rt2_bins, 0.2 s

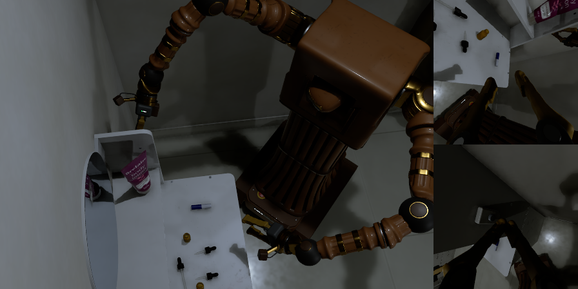R 571 -421 246, 68 20 -71, -52 -55 -65, 0. L 566 23 184, 3 -85 -52, -15 -52 84, 36. Camera 919 124 1475, -35 -24 -90, -61 80 2

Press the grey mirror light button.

0 133 130 127 130 128 126 255 132 130 124 123 127 126 163
